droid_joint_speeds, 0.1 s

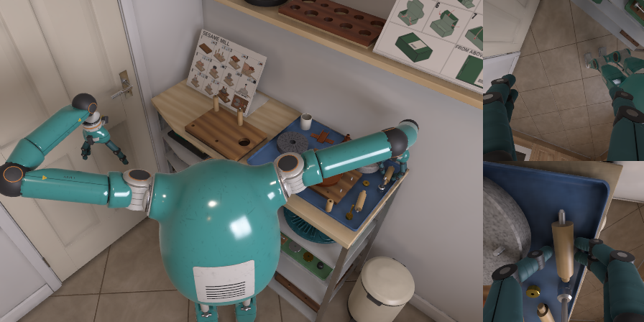R joints 100 110 -135 69 -54 65 -90, 229 -722 22, -7 5 -100, -63 -78 0, 30, tips 0 -24 145, 12 23 146, -12 23 147. L joints 80 121 -49 131 -57 94 -74, 252 378 239, 0 -1 -100, -35 -94 1, 126, tips 0 75 145, 12 -74 147, -12 -74 147. Torso joints 480. Base. Camera -726 14 1198, 68 -8 -73, -12 -99 0

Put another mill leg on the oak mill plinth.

[0.00, 0.00, 0.00, 0.00, 0.00, 0.00, 0.00, 0.83, 0.000, 0.000, 0.000, 0.000, -0.010, 0.000, 0.000, 0.000, 0.000, 0.00, 0.00, 0.00, 0.00, 0.00, 0.00, 0.00, 0.00, 0.000, 0.000, 0.000, 0.000, 0.000, 0.000, 0.000, 0.000, 0.000, 0.000, 0.000, 0.000, 0.00]
